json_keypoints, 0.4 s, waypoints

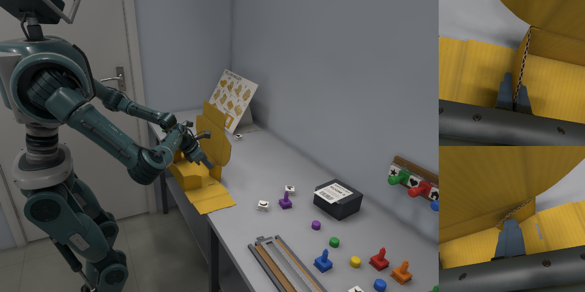R 539 -111 828, 61 -1 -79, -9 -99 -5, 0. L 515 83 778, 40 0 -91, -1 -100 0, 2. Base. Camera 108 -1113 1456, 38 81 -44, 90 -43 0
{"right": {"points": [466.2, -109.2, 922.8, 540.2, -100.9, 828.2, 538.5, -120.8, 827.2]}, "left": {"points": [466.1, 83.4, 887.6, 514.6, 71.8, 777.9, 514.8, 94.2, 777.9]}, "base": [0.0, 0.0, 0.000]}

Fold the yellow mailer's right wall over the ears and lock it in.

{"right": {"points": [418.3, -148.0, 967.1, 491.9, -120.0, 871.7, 488.7, -179.9, 870.4]}, "left": {"points": [465.8, 85.2, 874.0, 513.7, 75.2, 764.0, 514.0, 95.2, 764.1]}, "base": [0.0, -0.2, 0.000]}
